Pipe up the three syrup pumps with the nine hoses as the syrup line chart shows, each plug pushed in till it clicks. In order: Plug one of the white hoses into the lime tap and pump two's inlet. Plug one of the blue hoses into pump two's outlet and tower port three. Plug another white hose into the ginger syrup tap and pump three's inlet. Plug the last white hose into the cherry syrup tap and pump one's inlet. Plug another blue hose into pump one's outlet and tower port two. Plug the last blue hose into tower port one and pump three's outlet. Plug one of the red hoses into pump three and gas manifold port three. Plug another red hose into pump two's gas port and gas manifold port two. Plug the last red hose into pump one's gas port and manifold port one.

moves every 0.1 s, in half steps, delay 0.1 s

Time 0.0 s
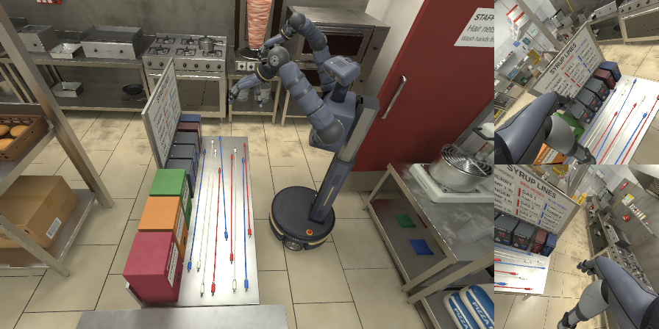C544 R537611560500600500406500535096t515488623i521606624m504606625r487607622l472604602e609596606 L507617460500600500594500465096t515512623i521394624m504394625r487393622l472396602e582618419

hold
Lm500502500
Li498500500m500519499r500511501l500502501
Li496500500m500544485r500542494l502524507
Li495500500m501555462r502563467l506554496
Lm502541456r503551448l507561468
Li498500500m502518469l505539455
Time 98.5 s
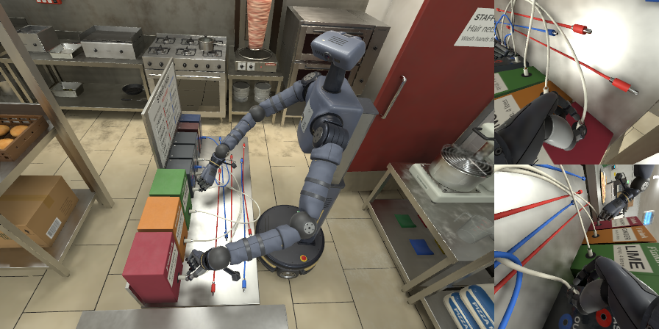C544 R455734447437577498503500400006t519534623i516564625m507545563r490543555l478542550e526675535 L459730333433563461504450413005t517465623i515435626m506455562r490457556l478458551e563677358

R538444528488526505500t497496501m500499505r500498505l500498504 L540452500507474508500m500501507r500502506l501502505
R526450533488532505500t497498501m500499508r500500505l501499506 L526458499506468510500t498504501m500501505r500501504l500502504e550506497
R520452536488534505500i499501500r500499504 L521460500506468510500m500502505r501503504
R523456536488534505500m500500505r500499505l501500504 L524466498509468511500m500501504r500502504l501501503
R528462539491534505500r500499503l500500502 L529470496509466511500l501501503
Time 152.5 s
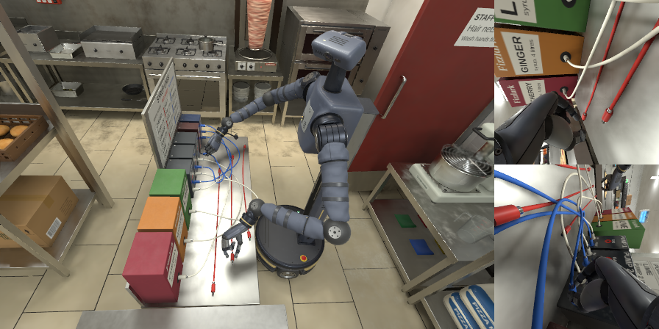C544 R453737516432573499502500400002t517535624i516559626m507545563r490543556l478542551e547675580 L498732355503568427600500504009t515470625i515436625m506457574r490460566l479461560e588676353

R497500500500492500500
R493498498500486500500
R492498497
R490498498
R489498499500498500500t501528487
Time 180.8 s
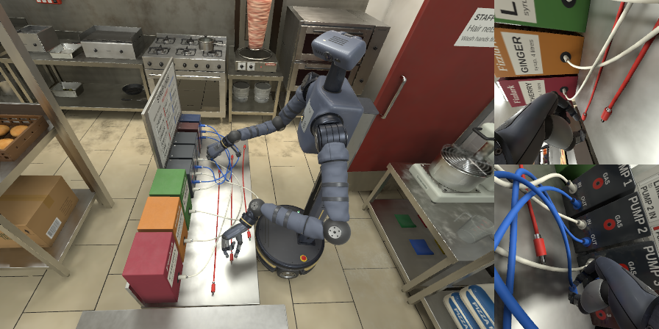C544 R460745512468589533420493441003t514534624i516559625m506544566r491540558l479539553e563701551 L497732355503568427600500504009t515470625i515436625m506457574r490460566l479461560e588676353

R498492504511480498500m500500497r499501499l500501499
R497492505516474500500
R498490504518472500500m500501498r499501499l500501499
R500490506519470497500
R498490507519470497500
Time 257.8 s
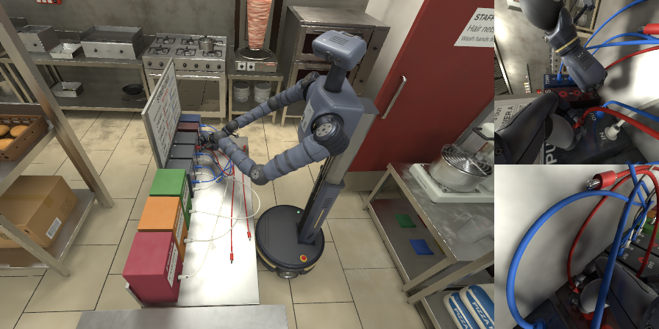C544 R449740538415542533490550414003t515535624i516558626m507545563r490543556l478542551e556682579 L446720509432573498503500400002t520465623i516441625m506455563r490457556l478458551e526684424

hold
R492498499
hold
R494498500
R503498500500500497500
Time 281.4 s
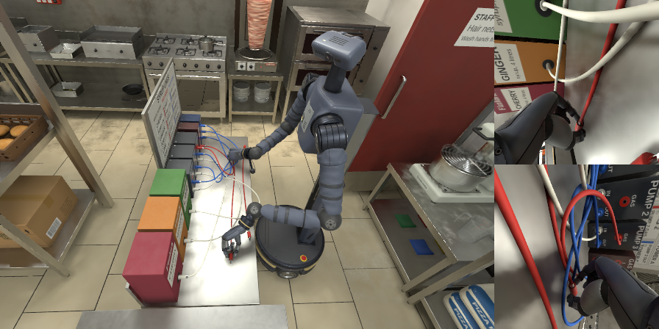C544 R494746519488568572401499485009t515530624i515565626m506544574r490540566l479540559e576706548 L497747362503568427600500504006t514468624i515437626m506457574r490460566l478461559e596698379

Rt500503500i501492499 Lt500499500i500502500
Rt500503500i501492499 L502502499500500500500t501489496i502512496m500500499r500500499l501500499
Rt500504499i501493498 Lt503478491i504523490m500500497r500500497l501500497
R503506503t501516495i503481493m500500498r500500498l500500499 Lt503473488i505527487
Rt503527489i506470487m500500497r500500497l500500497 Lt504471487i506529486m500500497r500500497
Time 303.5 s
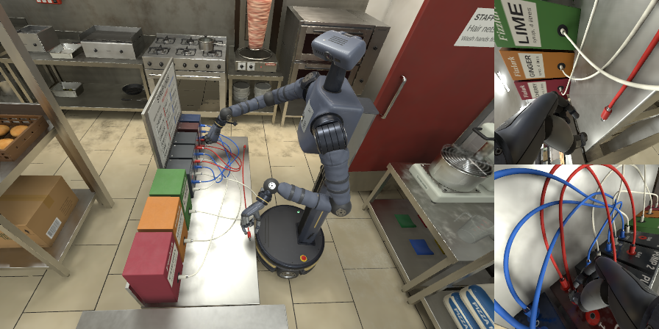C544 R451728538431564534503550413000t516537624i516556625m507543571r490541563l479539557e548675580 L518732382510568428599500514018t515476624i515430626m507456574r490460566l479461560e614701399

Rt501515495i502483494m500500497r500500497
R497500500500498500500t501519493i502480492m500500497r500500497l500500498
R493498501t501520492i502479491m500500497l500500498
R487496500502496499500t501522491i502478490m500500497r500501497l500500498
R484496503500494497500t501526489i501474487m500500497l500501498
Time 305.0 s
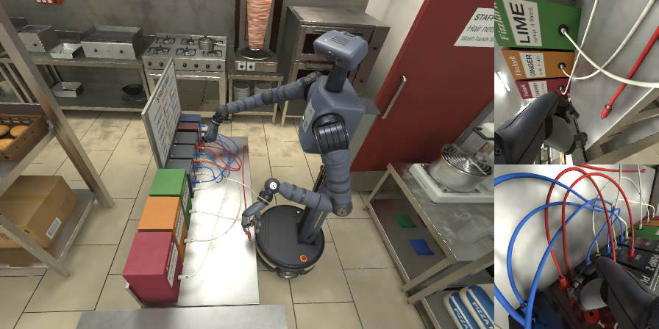C544 R449728538433568528515550414000t519540624i517557626m507545563r490543556l478541551e543672578 L519731382510568428599500514018t515476624i515430626m507456574r490460566l479461560e614701398

R480498501499508508500
R496504495499516514500
R499504496500514513500 L493502501
R496502498500508506500
hold
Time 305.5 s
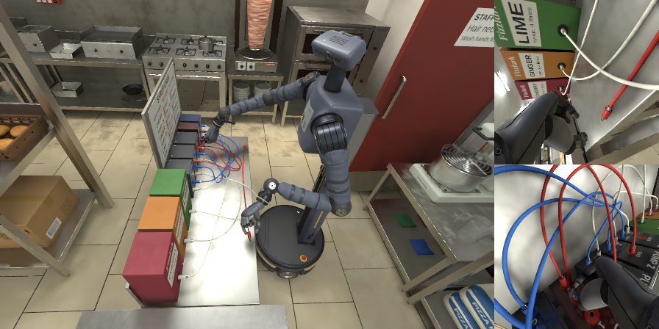C544 R449728538431564533505550414000t518540624i516557626m507545563r490543556l478541551e546674579 L518732382510568427599500514018t515476624i515430626m507456574r490460566l479461560e614701398

L500500500
R494500500500500503500t503537479
R497500500t502530484i507466481m500500502r500500501l500500501
R500500500t499511495i502485493m500500504r500498506l501498505
Rt498494500i499503499m500500507r500498505
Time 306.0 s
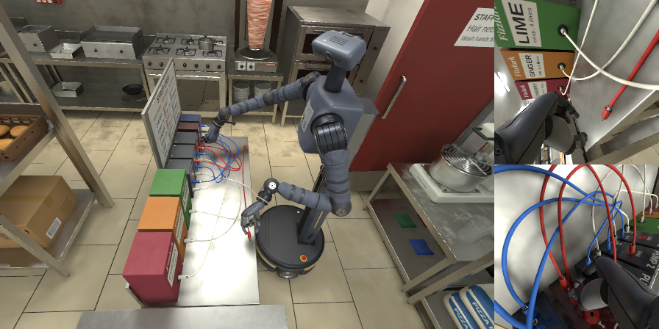C544 R449728538431564533505550414000t517539624i516557626m507545564r490542556l478541551e547674580 L518732382510568427599500514018t515476624i515430626m507456574r490460566l479461560e614701398

R503498500t498491501i499508500m499499509r500498508l501498506
R506498500t499490501i499509500l500499504
R508498501r500500504l500500504
R514486501t500498500i500502500l500500502
R523466502m500500501
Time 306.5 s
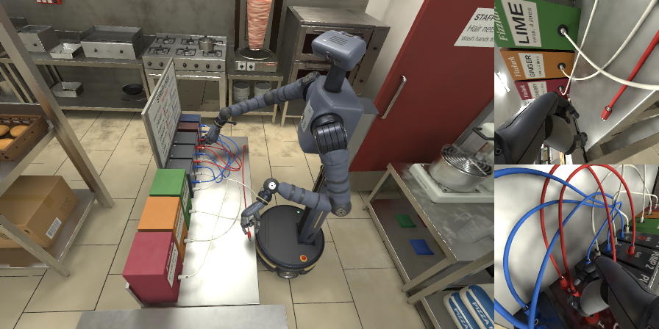C544 R451728538430563533504550413012t515528625i515565625m506544574r490540566l479539559e548675580 L518732382510568428599500514018t515476624i515430626m507456574r490460566l479461560e614701399

R534450503496506501500i500499500
R544442502493512504500t500501500
R541454504488520508500
R529474506482526510500
R522486505481528511500
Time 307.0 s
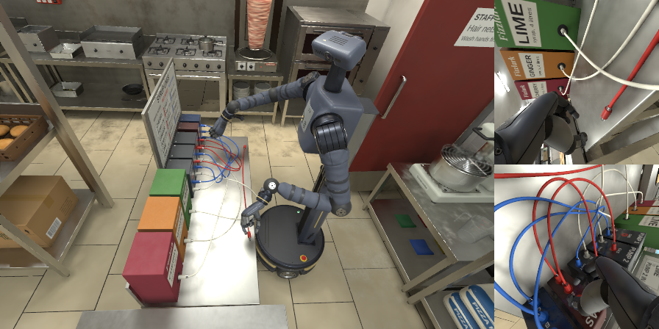C544 R460715539432563537492543410010t515529624i515565625m506544574r490540566l479539560e555672588 L518732382510568427599500514018t515476624i515430626m507456574r490460566l479461560e614701399

R522488505482530510500
R524488503482530510500
R525490505482530513500
R526492506485530513500
R528496508486532512500
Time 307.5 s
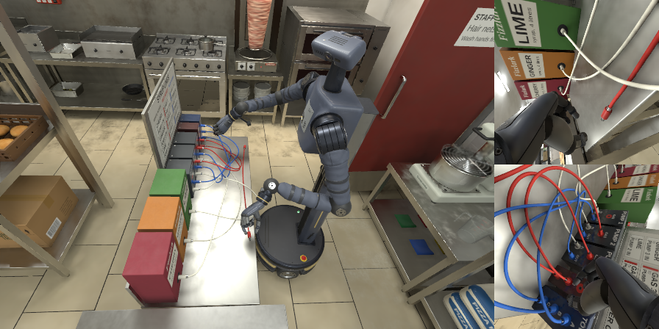C544 R467712540436563544462525411010t515529624i515565625m506544574r490540566l479539560e565677590 L518732382510568428599500514018t515476624i515430626m507456574r490460566l479461560e614701399

R532504507488534510500
R535510507491534511500
R536512508494534511500
R536512508494534511500
R536512508494536511500
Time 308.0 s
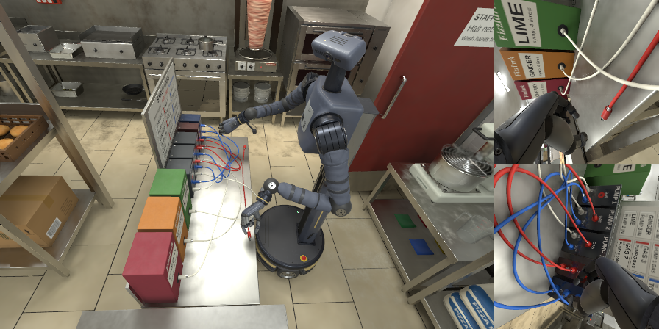C544 R477714543446562557434511426010t515529624i515565625m506544574r490540566l479539560e577687585 L518732382510568428599500514018t515476624i515430626m507456574r490460566l479461560e614701398

R536514508494536511500
R536514508494534511500
R535514510495534510500
R535514510495536510500
R536514508495536510500
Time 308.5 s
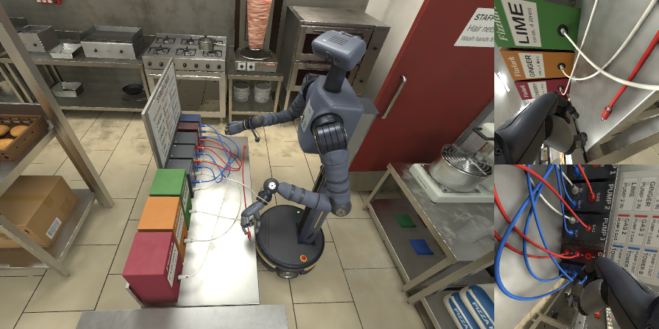C544 R487717546461562568413499451010t515529624i515565625m506544574r490540566l479539560e588697575 L518732382510568428599500514018t515476624i515430626m507456574r490460566l479461560e614701398

R536516508494534508500e529522460
R538518510494536508500e527520461
R543522510494536502500
R546528511495536497500
R549534511496536493500
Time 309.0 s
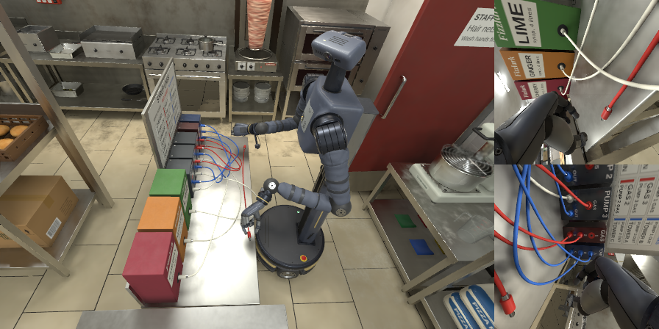C544 R499723549482565574402491484010t515529624i515565625m506544574r490540566l479539560e597703563 L518732382510568428599500514018t515476624i515430626m507456574r490460566l479461560e614701398

R550538509497534490500
R545534509495528488500
R536528508497524490500
R521518506498514494500
R507506502
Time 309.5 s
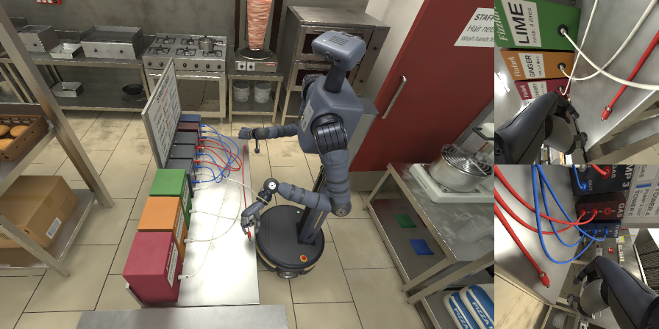C544 R512732552508568573401500511010t515529624i515565625m506544574r490540566l479539560e602706553 L518732382510568428599500514018t515476624i515430626m507456574r490460566l479461560e614701398

hold
hold
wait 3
R499522493 L498522507t500496500i500506500
R497544484 L496546514
R496554480500498500500 L496554517t500496500
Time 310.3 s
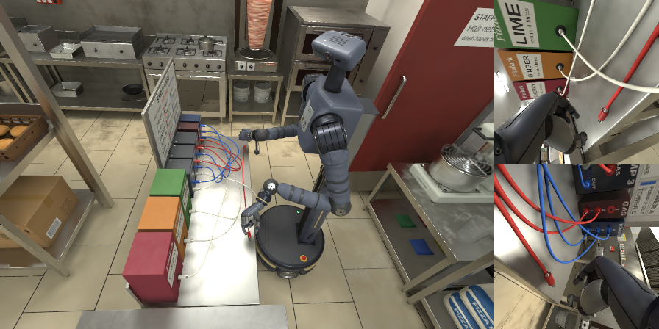C544 R512735551509568573401500512010t515529624i515565625m506544574r490540566l479539560e602706552 L518735383510568428599500514015t515474624i515433626m507456574r490460566l479461560e614702399

R496552480 L496552517t500497500i501505499l500500499e492502497
R497540481 L496540517501502502500t501487497i502514496m500500498r500500498l500500498e487500482
R498524483 L496526517t500498499i501503499m500501500r499500500l500500499e488500486
R498514486 L499516514500500500500t499502501i499495501r500500501l501500500e492502497
R499510493 L502512509i499491502e497502503
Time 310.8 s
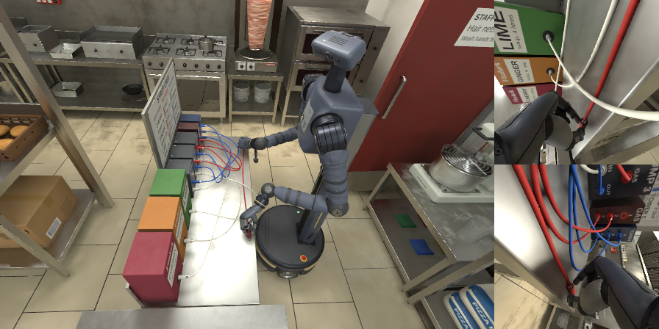C544 R511746546508568573401500511010t515529624i515565625m506544574r490540566l479539560e602707548 L516746388509568428599500513004t514468623i516442624m507456573r490460565l478461559e612702399

L500506503t501503501
Lt501501500i500498500
hold
Lt500499500
R500500500t500501500
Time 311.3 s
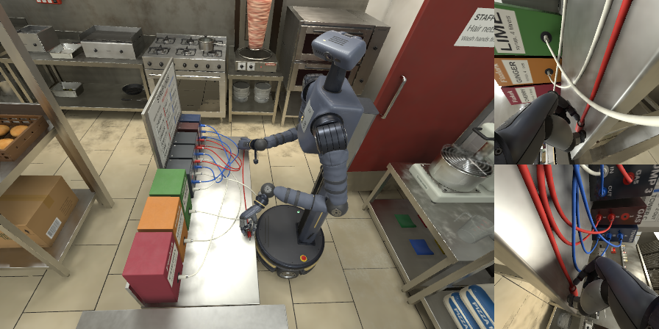C544 R511747545508568573401500511010t515530624i515565625m506544574r490540566l479539560e601707547 L517747388510568427599500513010t515471624i515435625m507457574r490460566l479461559e611703399

Rt500505500i500496500 Lt500495500i500504500
hold
Rt500505500i500495500 Lt500495500i500504500
Lt500496500i500505500
Rt501509497i501491497m500500498r500500499l500500499 Lt500499500i500501500
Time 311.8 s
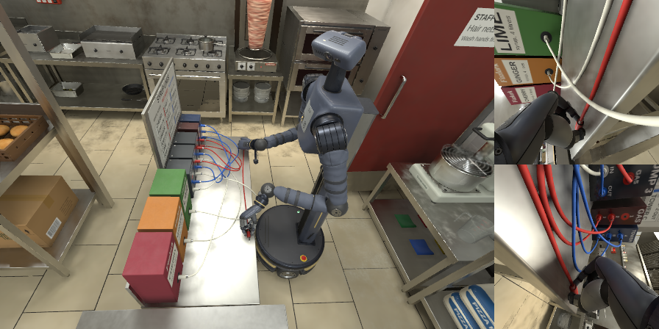C544 R511747545508568573401500511005t515533625i515562626m506544574r490540566l479539560e602707547 L517747388510568427599500513004t515467625i515438626m507457574r490460566l479461559e611703399

Rt502517494i503483494m500500497r500500497l501500497 Lt502488496i502513496m500500499r500500498l500500499
Rt503522491i504478491m500500497 Lt503477490i504523490m500500497r500500497l500500497
Rt501513495i502487495m500500497r500500497l501501497 Lt503479491i504521491
Rt501512496m500500497r500500497l501501497 Lt501488496i502513495m500500497r500500497l501500497
Rm500500497 Lt501489496m500500497r500500497
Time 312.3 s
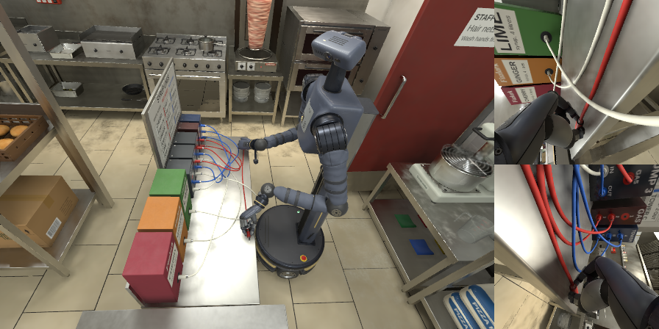C544 R511747545508568573401500511002t515535624i516560625m506544571r490540562l479539556e602707547 L517747388510568427599500513001t515465624i516440625m507457571r490460563l479461557e611703399

Ri502488496m500500497r500500497l500500498 Lm500500497l501499498
Lm500500497r500500497l500500498
Rm500500497r500501497l500500498
R500486500500498500500 L501486502m500500497r500500497l500500498
R503462500500496500500m500500497r500501498l500501498e500498513 L503462500500502500500
R506436500500496500500e500496516 L503434500500504500500i502512496m500500497r499499498l500499498
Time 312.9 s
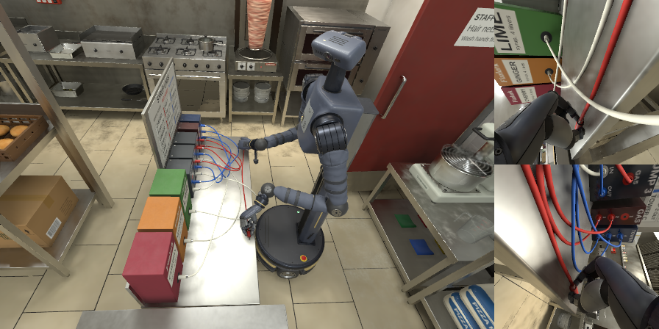C544 R511746545507568573401500510003t515534624i516560625m506544566r490541558l479540553e602707547 L517746388510568427599500513002t515466624i516440625m507457567r491460559l479461553e611703399

R507414499500494500500m500500497r499501499e498496513 L506412500500504500500
R513402500500492497500 L513402502499506496500
R523402499501490492500t502516494i503485494m500501499r500501499l500501499 L522402507499506490500t501486495i502513495m500499499r500499499l500499499
R537426500503490485500t502519493i503482493r500501499 L536426514500508479500t502483494i503516494
R551462501502488477500t503522491i504479491 L551462522501510470500t502480493i503519492r500498499
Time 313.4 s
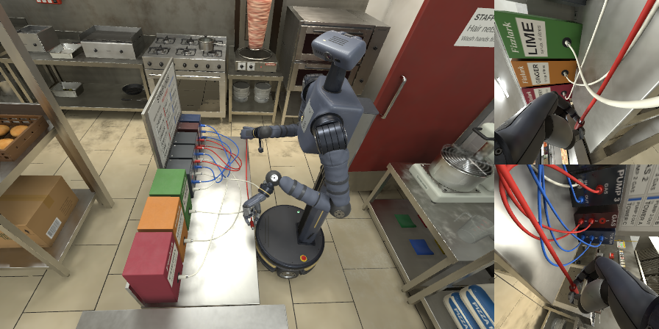C544 R514723545504568573400503503003t515535624i516560625m506545563r490542557l478541551e602706551 L520723389508568427600497508002t515465624i516440625m507456564r490459557l478459551e613701396

R560488499502488475500t503524490i504476489 L559488526501510465500t503477491i504522490e504498499
R562498499503488473500t503527488i503473487r500501500 L559498526500508463500t503480492i504520492
R557500499502488472500t503524490i501475488 L555500527500510463500t503478491i504522491e505504522
R548498498501486473500t503516495i501483494m500500499r500501499e529496491 L549500529500514463500t503475489i504524489e505506527
R521492497502480477500t504513496i501486495e522502473 L520494533499520472500t504473488i504526487e491512529
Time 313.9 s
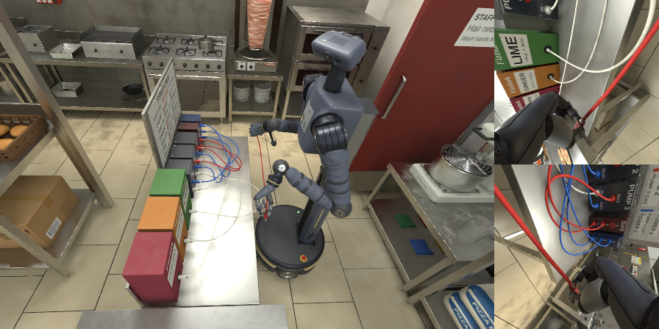C544 R530717545511565575404526491002t514536623i517560625m506545563r490543556l478542551e608705554 L535717396522564426594466498000t515464623i517441625m507456563r490457556l478459551e614701398

R485484495504472483500t504512496i502488496e493508474 L482484537498528483500t504474489e464518523
R458480494504466486500e464508494 L456478541499532490500t504478491i504522490m499499499
R447478493504464489500t501512496 L447478540499536493500t503486495i503514495r500499499l500499500
R448480495503464492500t501515495i502484494 L449480542499536496500t502489497i502510497
R455480497502464493500t501518493i502481492 L453480543500536497500t502490497
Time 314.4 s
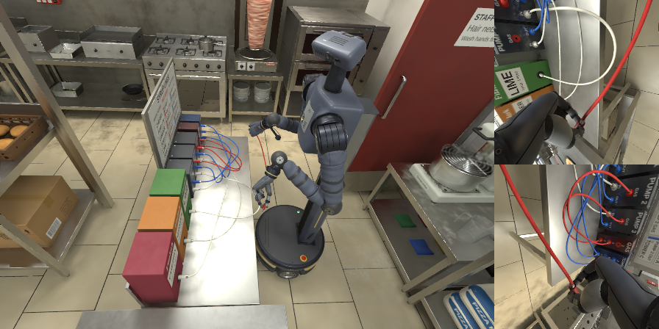C544 R525713543500561579415541467003t516535624i517560625m506545562r490543555l478542550e604706552 L530713406511559420583451475000t515463623i516442624m506455562r490457556l478458551e605705402

R459482496502462493500t502521492i503478491 L457482548502538499500t502487496i502514495
R461484494502462496500t502524490i504476489 L458484549501538502500t502483494i502518493
R462486496503462497500t503527488i505473487m500500501 L459486551503538503500t502480492i503520491
R463488497503462497500t503528487i504472486 L463488553504536502500t502482493i502518493
R465488496502464499500 L463488553505536503500t502480492i503520492
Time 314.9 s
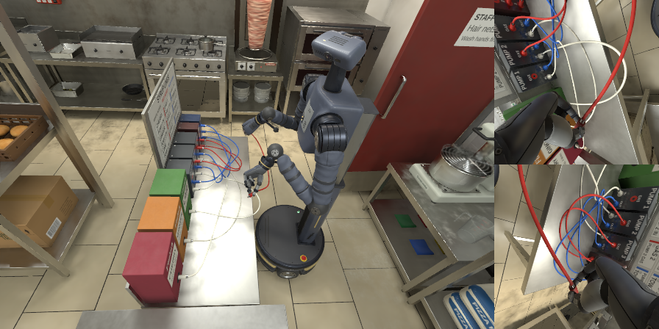C544 R513708542475560576434547441002t516536624i518560625m506545562r490543555l478542550e594704560 L517708419482559421569450447001t515464624i516441625m506455562r490457555l478458551e592707403

R466488497502464499500t503527488 L463488553504538505500t502483493i502517493
R463490497500462497500 L462490551505538503500t503481492i504520491
R458492497500462497500 L457492551507538502500t503478491i504523490
R445498497500464497500 L443498547511536504500t504475489i505525488
R432504498500466497500 L430506542515534505500t504473488i503527487
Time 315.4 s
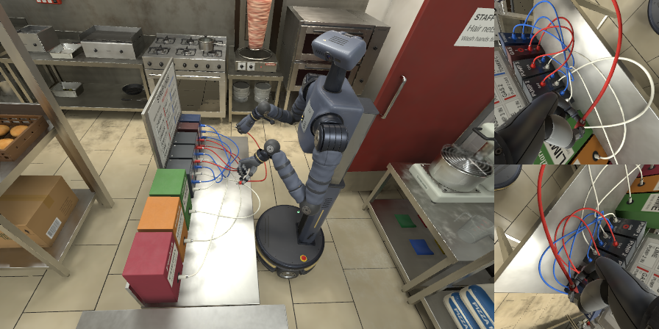C544 R501705540451559564460549423002t516536624i517560625m506545563r490543555l478542550e587699570 L505705434455561435547455424001t515464623i518441625m506455562r490457555l478458551e582708403

R421512497500470497500 L418516534522530505500e457490471
R410518496500474497500 L409524529527526503500i505526487
R404522496499476498500e438488490 L403530523530524504500
R404524496499478498500e439488484 L401532520530522504500
R405524497499480498500e436484484 L402532518530522504500
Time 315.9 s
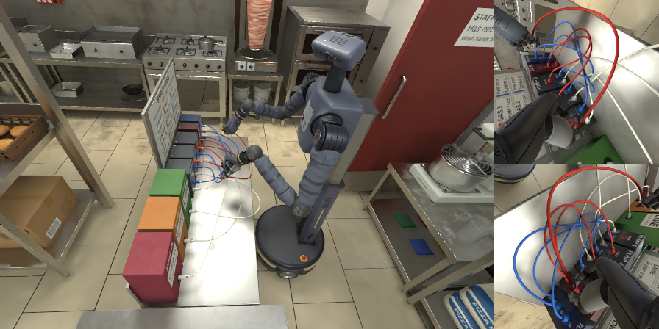C544 R478709539437561549483551415002t516536624i517560625m506545563r490543555l478542550e572695572 L482711445438569464525473407001t515464624i516441625m506455562r490457555l478458551e570705398

R407524496499480496500e433480484 L404532517530522504500
R417522495499482496500e439480481 L412528515527518503500
R431518496499484498500e452484484 L428524512523514502500
R459510498500490500500 L456514507515510503500
R486504499500496500500 L483504502
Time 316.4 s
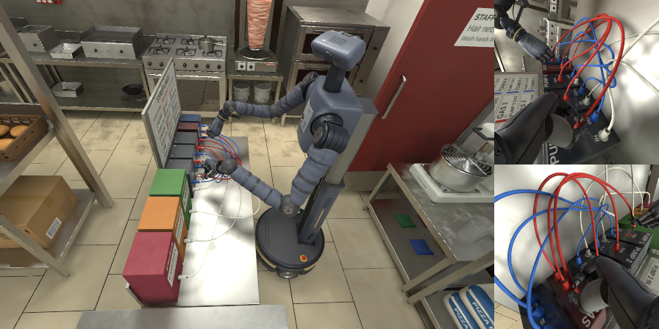C544 R454715538431563537500550414002t516536624i517560625m506545563r490543555l478542550e555690568 L457719451433573493508497400002t515464624i517440625m506455562r490457555l478458551e557701397

Rt503523490i504475489 Lt504476490i504524489
R503498500t502515495i502483494m500500499 Lt503484494i502517493
Rt502511497i502487496 Lt502488496i502512496
hold
Rt500512496
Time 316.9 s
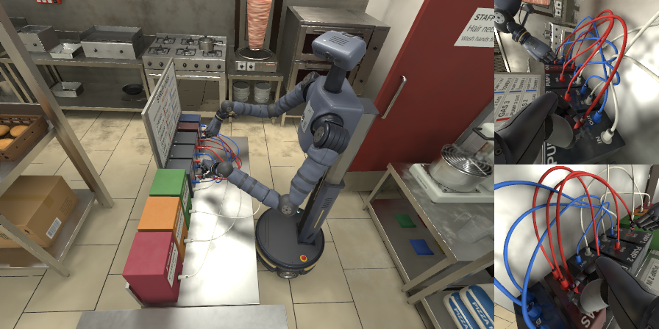C544 R452716538431563535501550414003t517535624i516560625m506545562r490543555l478542550e553689567 L455719452432573496506500400003t516465624i516440625m506455562r490457555l478458551e556700397

hold
hold
hold
hold
hold
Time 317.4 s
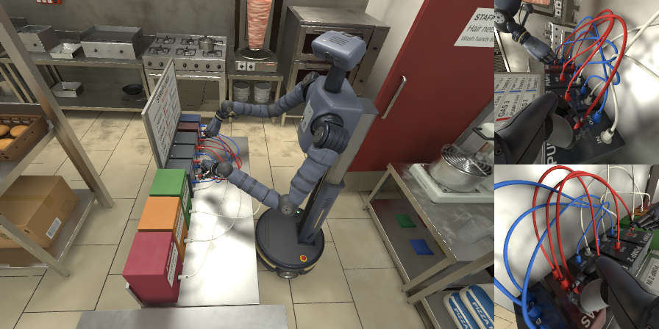C544 R452716538431563535501550414003t517535624i516560625m506545562r490543555l478542550e553689567 L455719452432573496506500400003t516465624i516440625m506455562r490457555l478458551e556700397

hold
hold
Rt498512496i502486495m500500501 Lt500488496
hold
hold
hold
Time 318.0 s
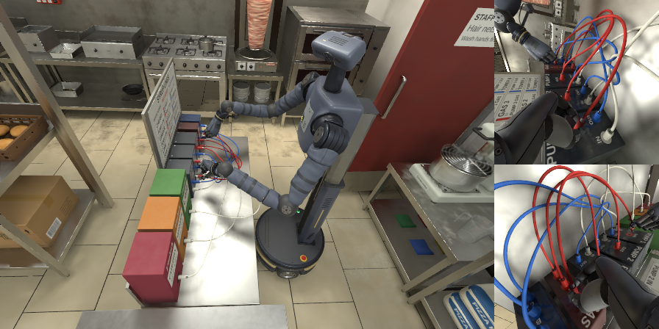C544 R452716538431563535501550414003t516535624i515561625m506545562r490543555l478542550e553689567 L455719452432573496506500400003t516465624i516440625m506455562r490457555l478458551e556700397

hold
hold
hold
hold
hold
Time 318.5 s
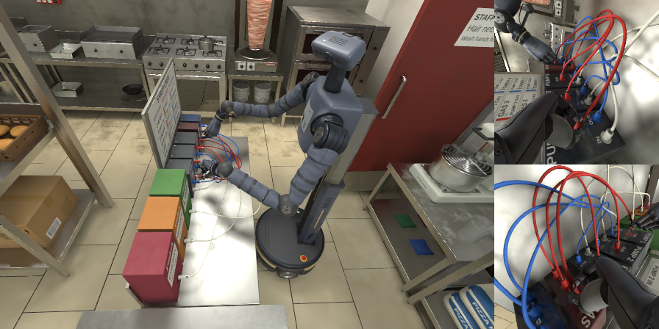C544 R452716538431563535501550414003t515535624i515561625m506545563r490543555l478542550e553689567 L455719452432573496506500400003t516465624i516440625m506455562r490457555l478458551e556700397

hold
hold
hold
hold
hold
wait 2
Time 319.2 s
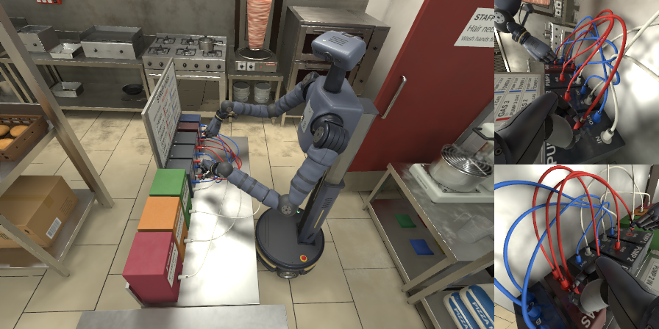C544 R452716538431563535501550414003t515535624i515561625m506545563r490543555l478542550e553689567 L455719452432573496506500400003t516465624i516440625m506455562r490457555l478458551e556700397

hold
Lt499488496i502513495
hold
hold
hold
hold
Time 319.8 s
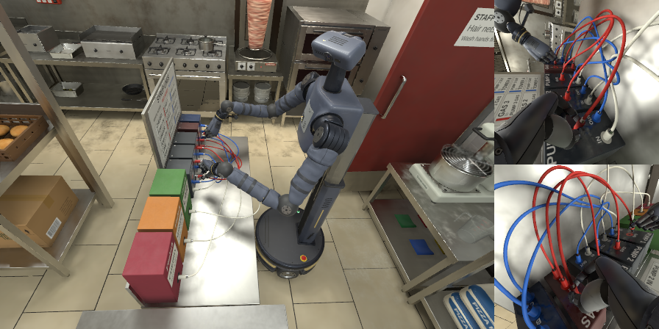C544 R452716538431563535501550414003t515535624i515561625m506545563r490543555l478542550e553689567 L455719452432573496506500400003t515465624i516440625m506455562r490457555l478458551e556700397

hold
hold
hold
hold
hold
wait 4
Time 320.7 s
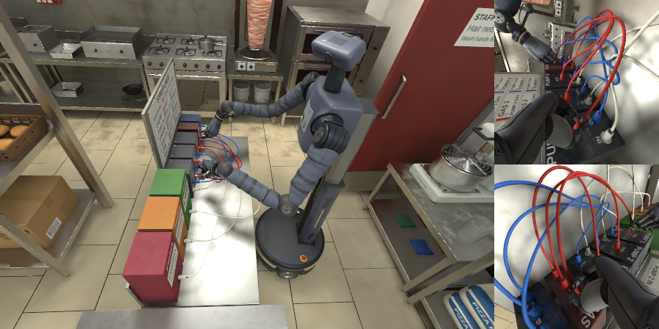C544 R452716538431563535501550414003t515535624i515560625m506545563r490543555l478542550e553689567 L455719452432573496506500400003t515465624i516440625m506455562r490457555l478458551e556701397

hold
hold
hold
hold
hold
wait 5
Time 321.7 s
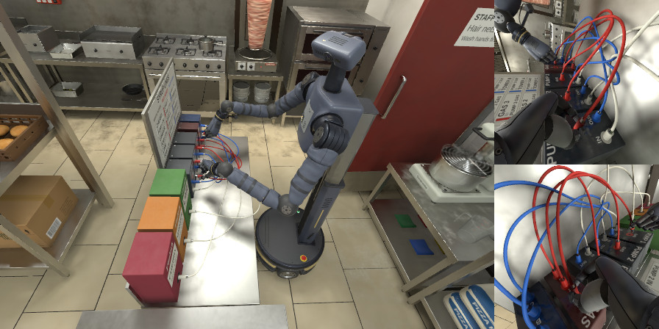C544 R452716538431563535501550414003t515535624i515560625m506545563r490543555l478542550e553689567 L455719452432573496506500400003t515465624i516440625m506455562r490457555l478458551e556700397

hold
hold
hold
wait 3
Rt500511496i503485494
hold
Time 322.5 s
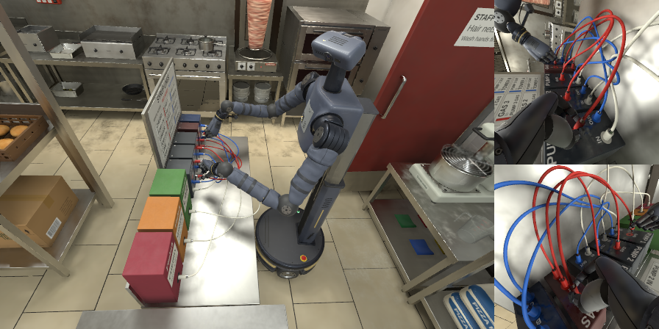C544 R452716538431563535501550414003t515535624i515560625m506545563r490543555l478542550e553689567 L455719452432573496506500400003t515465624i516440625m506455562r490457555l478458551e556700397

hold
Ri502487495 Lt501488496
hold
hold
hold
hold
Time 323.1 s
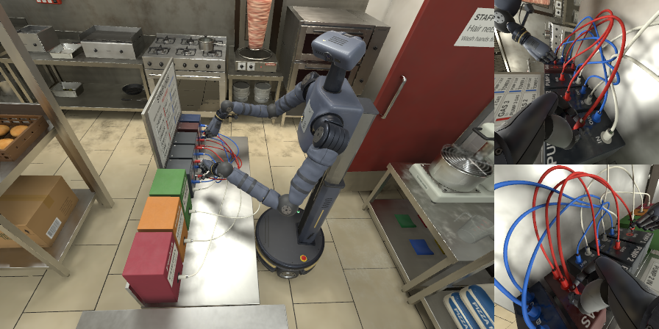C544 R452716538431563536501550414003t515534624i516559625m506545563r490543555l478542550e553689567 L455719452432573496506500400003t514466624i516440625m506455562r490457555l478458551e556700397

hold
hold
hold
hold
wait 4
Lt502487496
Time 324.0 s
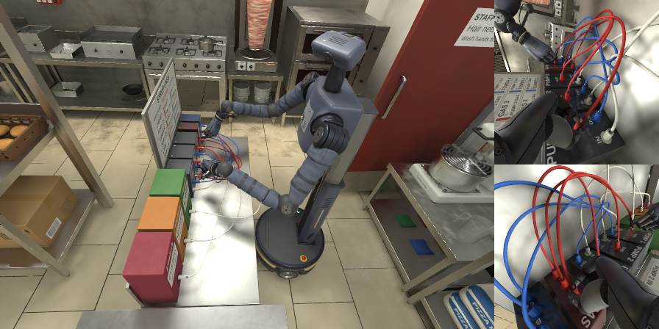C544 R452716538431563536501550414003t515534624i516559625m506545563r490543555l478542550e553689567 L455719452432573496506500400003t514466624i516440625m506455562r490457555l478458551e556700397

hold
hold
hold
hold
hold
Rt501513496
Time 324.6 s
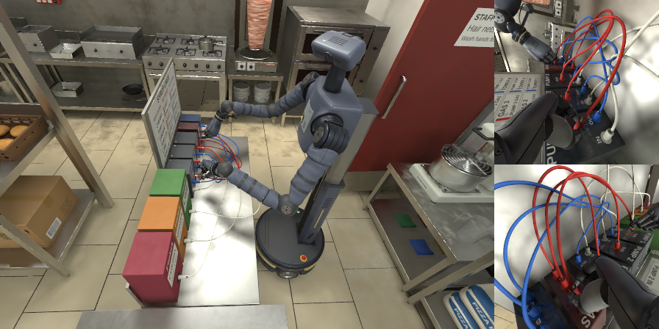C544 R452716538431563536501550414003t515534624i516559625m506545563r490543555l478542550e553689567 L455719452432573496506500400003t515466624i516440625m506455562r490457555l478458551e556700397

hold
hold
hold
hold
hold
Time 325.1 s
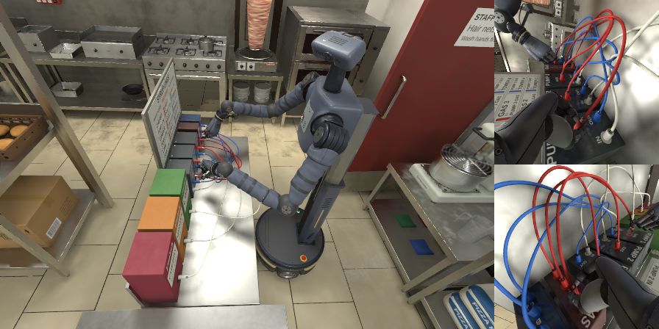C544 R452716538431563536501550414003t515534624i516560625m506545563r490543555l478542550e553689567 L455719452432573496506500400003t515466624i516440625m506455562r490457555l478458551e556700397

hold
hold
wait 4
Rt502513496i501488496
hold
hold
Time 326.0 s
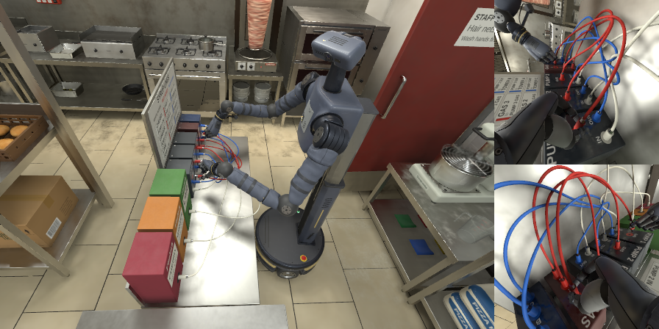C544 R452716538431563536501550414003t515534624i516560625m506545563r490543555l478542550e553689567 L455719452432573496506500400003t515466624i516440625m506455562r490457555l478458551e556700397

hold
hold
hold
hold
hold
hold
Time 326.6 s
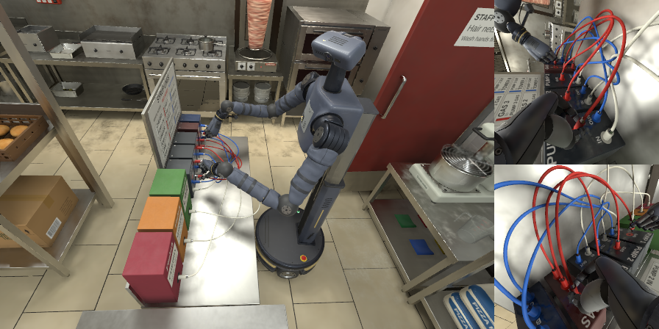C544 R452716538431563535501550414003t516534624i516560625m506545563r490543555l478542550e553689567 L455719452432573496506500400003t515466624i516440625m506455562r490457555l478458551e556700397

hold
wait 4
Rt499512496i502487495
hold
hold
hold
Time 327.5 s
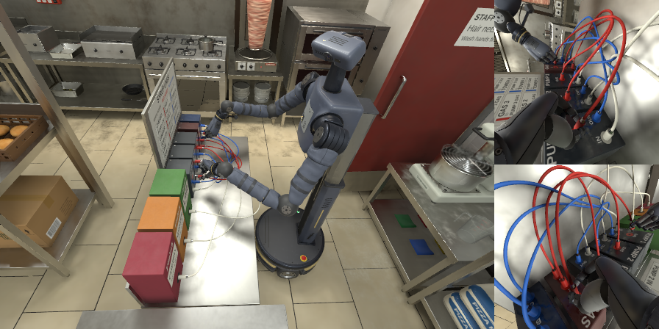C544 R452716538431563535501550414003t515534624i516560625m506545563r490543555l478542550e553689567 L455719452432573496506500400003t515466624i516440625m506455562r490457555l478458551e556700397

hold
hold
hold
hold
hold
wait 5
